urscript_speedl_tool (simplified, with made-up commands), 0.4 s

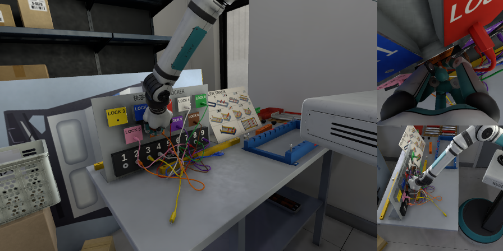R -139 223 758, -17 74 65, 65 59 -49, 25, tips 0 17 122, 12 4 145, -15 -21 75, 13 -15 97, -12 4 144. Base. Camera 386, -2 27 96, 100 7 0

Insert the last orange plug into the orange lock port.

speedl(in_tool([0.000, -0.003, 0.002, 0.00, 0.00, 0.00]), a=5)
rq_move(204)
set_thumb([0.000, 0.000, -0.002])
set_index([-0.002, -0.009, 0.001])
set_middle([0.000, 0.000, 0.000])
set_ring([0.000, 0.000, 0.000])
set_little([0.002, -0.009, 0.002])
set_base([0.000, 0.000, 0.000])
